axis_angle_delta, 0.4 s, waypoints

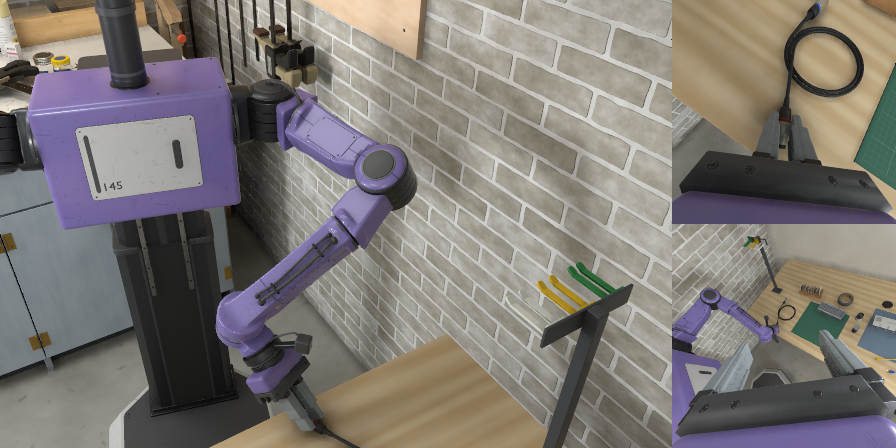R 426 -186 608, 36 66 -66, 84 -54 -8, 94. L 507 208 22, 48 43 -76, 66 -75 0, 17. Base. Camera 1177 59 929, -78 22 -59, 27 96 1

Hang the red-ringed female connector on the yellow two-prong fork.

right position: 0.0 0.0 0.0
left position: -0.5 -0.4 3.4; rotation: -0.62 -0.07 -0.78 0.1; gripper: 0.0
base: 0.0 0.0 0.0
